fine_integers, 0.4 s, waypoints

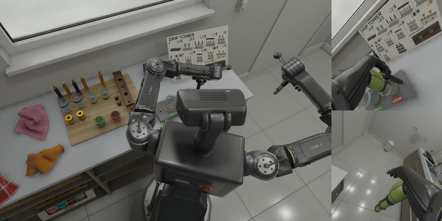R 489 -373 1134, -1 1 -100, 58 -82 -1, 96, tips 15 -12 123, 21 106 124, 4 106 125, -13 107 122, -28 104 102. L 560 33 977, 1 0 -100, -77 -64 -1, 14, tips 15 -30 124, 23 -59 125, 6 -60 125, -10 -43 56, -22 -42 50. Base. Camera -262 68 1941, 51 10 -85, 23 -97 3
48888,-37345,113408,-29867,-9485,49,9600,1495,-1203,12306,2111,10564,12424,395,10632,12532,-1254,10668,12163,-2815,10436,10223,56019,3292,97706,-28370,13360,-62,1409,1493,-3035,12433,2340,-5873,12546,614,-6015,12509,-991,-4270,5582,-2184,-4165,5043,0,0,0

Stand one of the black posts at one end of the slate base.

48870,-37342,113420,-29881,-9489,54,9600,1492,-1200,12307,2113,10562,12425,393,10631,12533,-1256,10666,12164,-2816,10434,10224,55944,3476,96880,-28367,13363,-60,19,1393,-4435,12033,2240,-5073,12246,586,-5325,12209,-1028,-4224,5589,-2143,-4143,5072,1,-22,0
